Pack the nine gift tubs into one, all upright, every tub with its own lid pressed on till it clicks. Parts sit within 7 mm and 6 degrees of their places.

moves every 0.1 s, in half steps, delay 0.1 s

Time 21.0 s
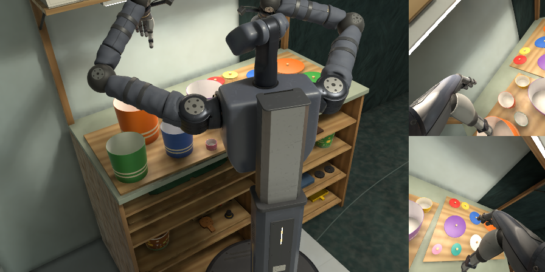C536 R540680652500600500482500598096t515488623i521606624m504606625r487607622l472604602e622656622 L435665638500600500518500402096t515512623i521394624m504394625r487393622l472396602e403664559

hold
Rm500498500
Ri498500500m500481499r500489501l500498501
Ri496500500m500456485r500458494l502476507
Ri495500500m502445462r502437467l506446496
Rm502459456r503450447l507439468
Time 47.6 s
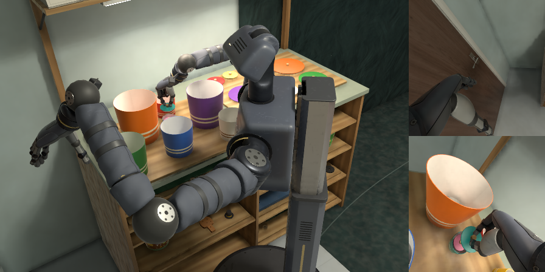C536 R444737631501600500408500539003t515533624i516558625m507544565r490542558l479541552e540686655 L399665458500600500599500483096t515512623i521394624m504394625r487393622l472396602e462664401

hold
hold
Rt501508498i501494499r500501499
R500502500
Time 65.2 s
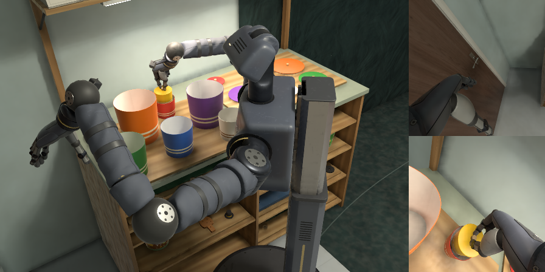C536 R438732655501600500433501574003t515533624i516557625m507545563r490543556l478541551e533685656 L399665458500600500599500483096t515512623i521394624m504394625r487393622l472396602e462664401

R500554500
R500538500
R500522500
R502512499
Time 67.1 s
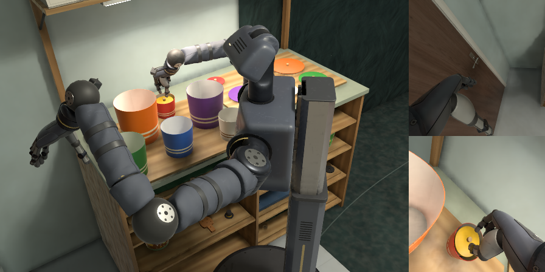C536 R438735655501600500433501574018t514524624i515569625m506544569r490541562l479540556e534685656 L399665458500600500599500483096t515512623i521394624m504394625r487393622l472396602e462664401

Rm500500502r500500502l500500502
Rm500500502r500500502l500500502
Rm500500502
Rr500500501
Rt501497501i500505501m500500501
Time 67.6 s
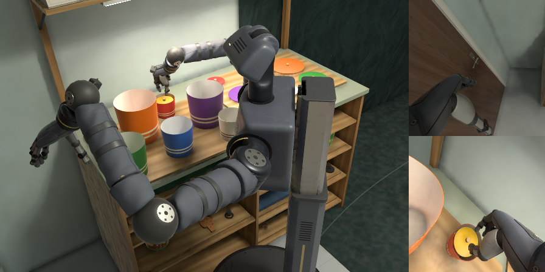C536 R438734655501600500433501574019t514523624i515570625m506544573r490541565l478539559e533685656 L399665458500600500599500483096t515512623i521394624m504394625r487393622l472396602e462664401

Rt500486502i499517502
Rt500474501i499528500m500500501
Rt500472499i500528497
Rt501478497i501518496
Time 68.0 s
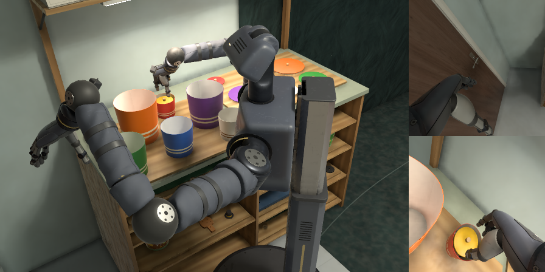C536 R438734655501600500433501574056t514499626i514598626m506544574r490541565l478539559e533685656 L399665458500600500599500483096t515512623i521394624m504394625r487393622l472396602e462664401

hold
hold
hold
R515496517t500503501i500496501
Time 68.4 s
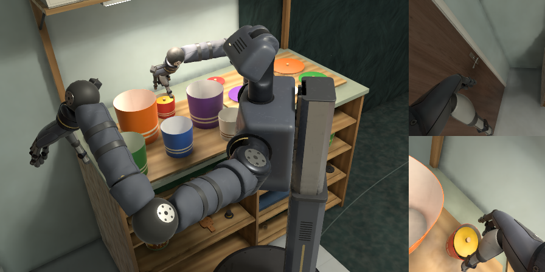C536 R438734655501600500433501574070t515488623i515602625m506544574r490541565l478539559e533685656 L399665458500600500599500483096t515512623i521394624m504394625r487393622l472396602e462664401

R532492537501502502500t500511501i500488500
R552490558501506502500i500490500
R564494571500510500500t500511500i500493498
R570502579498512501500t500509495i500491487
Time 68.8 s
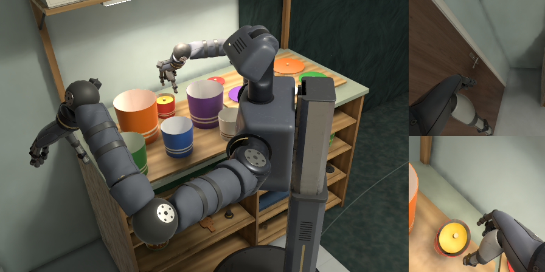C536 R448732667500600500436500577052t515500624i515590625m506544574r490541565l478539559e545686655 L399665458500600500599500483096t515512623i521394624m504394625r487393622l472396602e462664401

R572508583500512500500t500511489i501488482e563514487 Le498500501
R572516583500514500500t500512483i501491485
R570522579500516500500t500510486i501491493
R571530578500516500500t501512492i501491499
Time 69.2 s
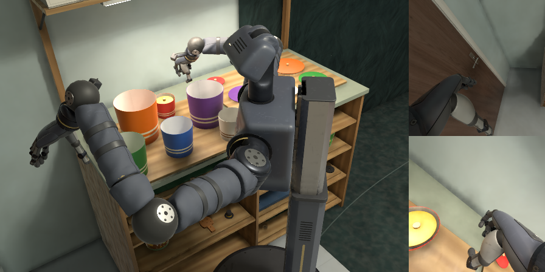C536 R463736685500600499445501583030t516515609i516576608m506544574r490541565l478539559e557688652 L399665458500600500599500483096t515512623i521394624m504394625r487393622l472396602e462664401

R569534578501514502500t501510498i501495500
R569538578502514499500t501504500i501496500e532508487
R569538578502514499500t500501500e524510490
R567536579500512500500e518508491
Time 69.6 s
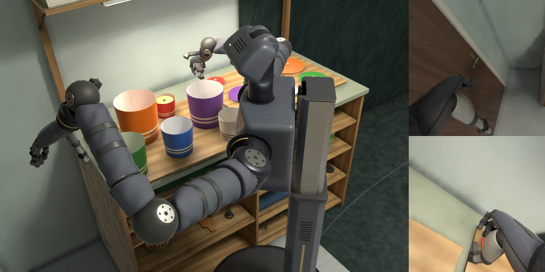C536 R478743702500600500454500589018t517523607i517569608m506544574r490541565l478539559e565690649 L399665458500600500599500483096t515512623i521394624m504394625r487393622l472396602e462664401

R569538578500512500500t500502500
R566538574501510502500t500501499i500498499
R562538570503508501500t500502500i499500500
R542534549502506499500
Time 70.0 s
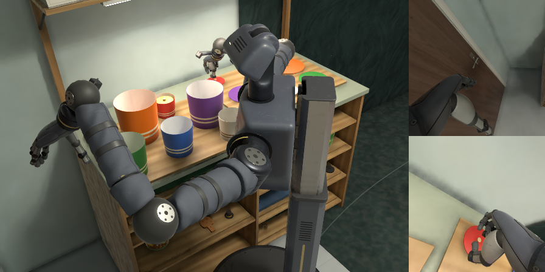C536 R493752719499600500461500592016t517524606i517567607m506544574r490541565l478539559e566690649 L399665458500600500599500483096t515512623i521394624m504394625r487393622l472396602e462664401

R523532526500504500500
R509518511i500501500
hold
hold
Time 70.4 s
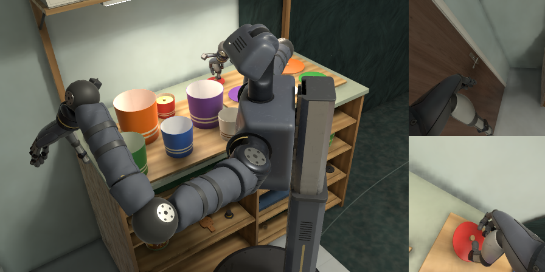C536 R496756723499600500462500593016t517525607i517569608m506544574r490541565l478539559e565689649 L399665458500600500599500483096t515512623i521394624m504394625r487393622l472396602e462664401

hold
hold
R501516497502500499500t501505500i501495500
R501530497
R502530499i501495500e493506504
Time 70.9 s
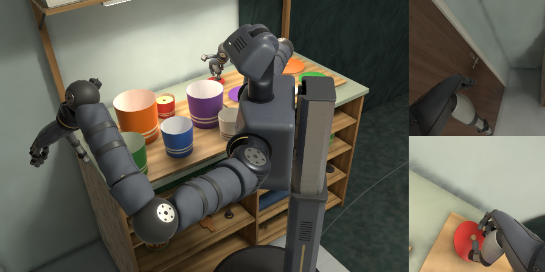C536 R496760722500600500462499593011t517529607i518565608m506544574r490541565l478539559e565689649 L399665458500600500599500483096t515512623i521394624m504394625r487393622l472396602e462664401

R502522499i500495500
Ri500495500
R500502500t500502500i500495500
Rt500503500i501495500
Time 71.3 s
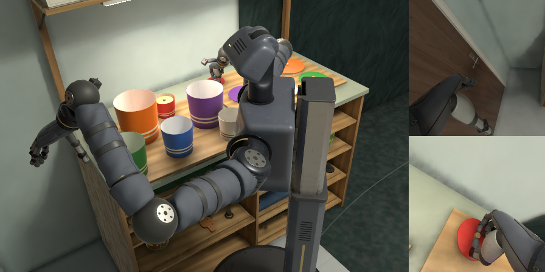C536 R496762722500600501462499593006t518531607i518560608m506544574r490541565l478539559e564690650 L399665458500600500598500483096t515512623i521394624m504394625r487393622l472396602e462664402

Rt500504500i501495500
Rt500502500i500501500
Rt500501498i500498498m500500499
Rt500503497i500496497m500500497r500500497l500500498
Ri501495498l501500497
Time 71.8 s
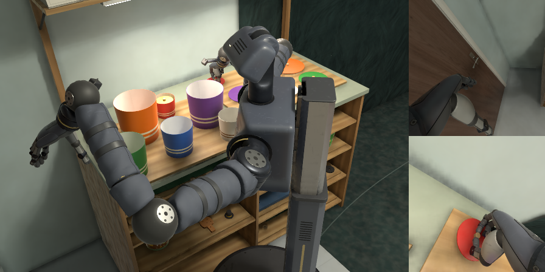C536 R496762722500600501462499593003t517533606i518558607m506544574r490541565l478539559e564690650 L399665458500600500599500483096t515512623i521394624m504394625r487393622l472396602e462664402

Rt501504499m500500497r500500497
Rm500500497r500500497l501501498
R499498498m500500497l501500498
R494492494m500500497r500500497l500500498
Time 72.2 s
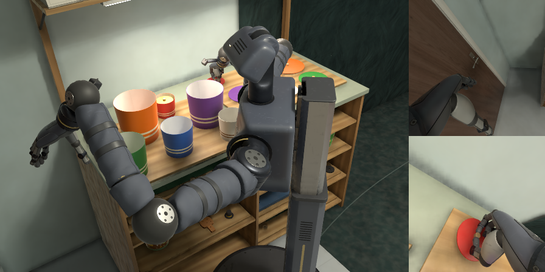C536 R496762722500600501462499593002t518533606i519558607m507544570r490541561l479540556e564690650 L399665458500600500599500483096t515512623i521394624m504394625r487393622l472396602e462664402

R486482485500498500500
R469474465500496500500i500495498m500500497r500501497l500500498
R454468448499494498500
R444464438499492498500m500500497r500501498l500501498
